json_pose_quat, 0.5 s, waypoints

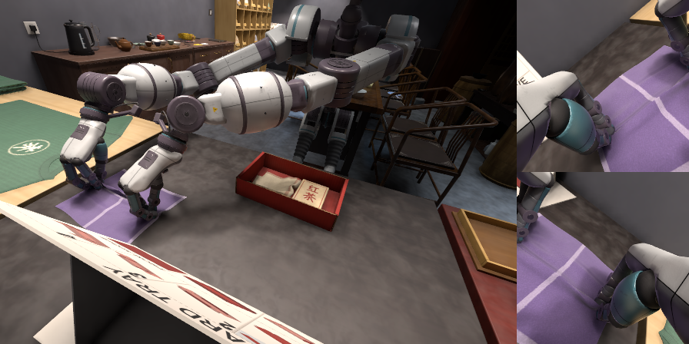R 951 -488 841, 0 0 -100, 100 9 0, 0, tips 17 47 154, 28 62 155, 6 65 155. L 965 -293 841, 1 -1 -100, -98 19 -1, 0, tips 22 -51 153, 33 -60 154, 6 -59 154. Base. Camera 1273 85 1271, -78 -27 -56, -38 92 10
{"right": {"position": [0.951, -0.488, 0.841], "rotation": [0.001, -0.674, -0.739, -0.001], "gripper": 0.000, "thumb": [0.017, 0.047, 0.154], "index": [0.028, 0.062, 0.155], "middle": [0.006, 0.065, 0.155]}, "left": {"position": [0.965, -0.293, 0.841], "rotation": [0.001, 0.634, -0.773, 0.006], "gripper": 0.000, "thumb": [0.022, -0.051, 0.153], "index": [0.033, -0.060, 0.154], "middle": [0.006, -0.059, 0.154]}, "base": [0.000, 0.000, 0.000]}

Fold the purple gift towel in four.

{"right": {"position": [0.952, -0.488, 0.866], "rotation": [0.003, -0.676, -0.737, 0.005], "thumb": [0.024, 0.075, 0.144], "index": [0.029, 0.045, 0.148], "middle": [0.006, 0.056, 0.150]}, "left": {"position": [0.968, -0.292, 0.866], "rotation": [0.002, 0.635, -0.773, 0.003], "thumb": [0.025, -0.075, 0.144], "index": [0.029, -0.045, 0.148], "middle": [0.007, -0.053, 0.151]}}
